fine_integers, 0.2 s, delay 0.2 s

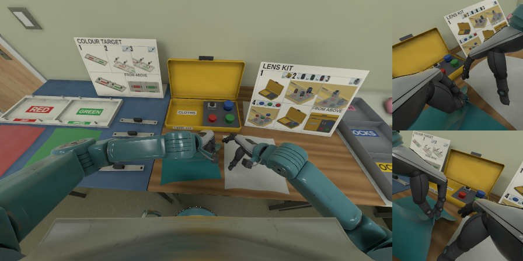R 366 -128 72, -3 42 -91, 100 4 -1, 96, tips 15 -12 123, 21 106 124, 4 106 125. L 373 -64 82, -11 -32 -94, -96 29 2, 0, tips 14 -37 124, 21 -49 125, 5 -49 124. Base. Head 0 55. Camera 139 0 555, 57 0 -82, 0 -100 0
36575,-12817,7188,-19336,-20136,-4171,9600,1492,-1206,12305,2141,10595,12387,416,10619,12523,37326,-6371,8208,16956,-22778,2762,0,1409,-3689,12431,2109,-4888,12489,452,-4901,12421,0,0,0,-12,9596

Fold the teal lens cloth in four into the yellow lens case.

36321,-9707,4047,-19347,-20133,-4161,9600,1504,-1165,12325,2132,10632,12466,420,10587,12510,37294,-6376,8204,16955,-22778,2763,0,1589,-4235,12295,2043,-4377,12281,453,-4909,12420,2,7,1,5,9596
